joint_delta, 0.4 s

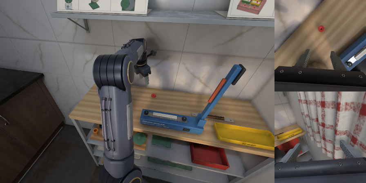R joints 69 -24 -23 124 64 84 60, 233 -432 1105, 96 9 -28, 9 -100 -1, 110. L joints 9 16 -32 71 1 72 129, 442 530 1038, 23 2 -97, -16 -98 -6, 58. Torso joints 443. Base. Head 52 40. Camera 23 67 1467, 47 60 -64, 79 -62 0

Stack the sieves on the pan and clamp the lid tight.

R500500501500500500501500 L545698530331520570428500 B500500500 E499500
